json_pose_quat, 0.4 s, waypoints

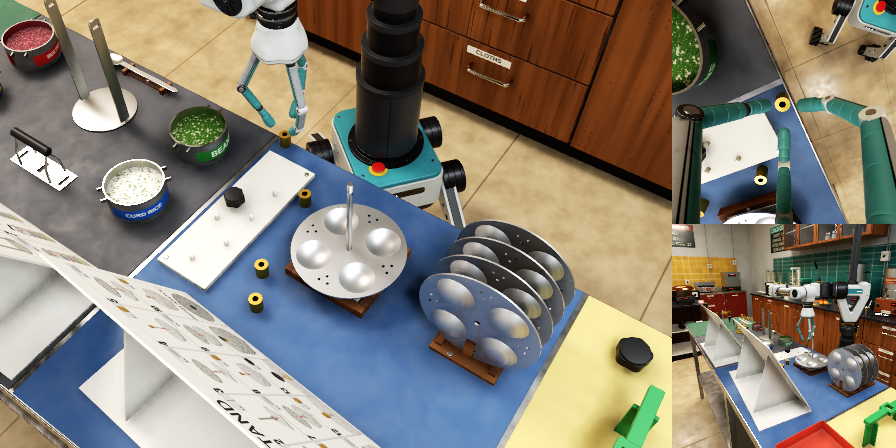R 372 -330 56, 1 0 -100, 26 97 0, 33, tips 0 -23 199, 20 12 199, -20 11 199. Base. Camera 1222 -485 879, -59 17 -79, 28 96 0
{"arm": {"position": [0.372, -0.330, 0.056], "rotation": [0.003, 0.129, 0.992, 0.000], "gripper": 0.033, "thumb": [0.000, -0.023, 0.199], "index": [0.020, 0.012, 0.199], "middle": [-0.020, 0.011, 0.199]}, "base": [0.000, 0.000, 0.000]}

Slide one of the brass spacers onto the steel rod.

{"arm": {"position": [0.371, -0.330, 0.052], "rotation": [0.002, 0.138, 0.990, 0.000], "gripper": 0.039, "thumb": [0.000, -0.026, 0.200], "index": [0.023, 0.013, 0.200], "middle": [-0.022, 0.013, 0.200]}}
